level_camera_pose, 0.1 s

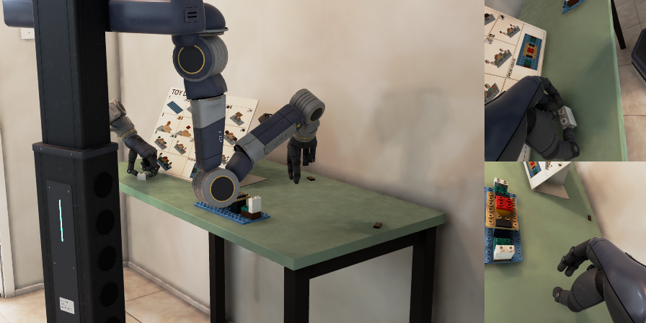R 136 525 1920, 0 100 0, -3 0 100, 25, tips 15 27 124, 24 67 126, 6 67 125, -10 40 66, -22 39 60. L -327 646 2364, 0 100 0, -92 0 40, 24, tips 16 -20 106, 17 -74 107, 6 -43 74, -10 -40 66, -22 -39 59. Base. Camera 1413, 0 24 97, 100 1 0
R534631730500600500497500600025t500500500i500500500m500500500r500500500l500500500 L418661841500600500408500540024t500500500i500500500m500500500r500500500l500500500 B500500500

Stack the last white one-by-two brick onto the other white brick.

Ri500501500m501500500r500500499 L418662841500600500408500540022t500499500i500502501m500500501
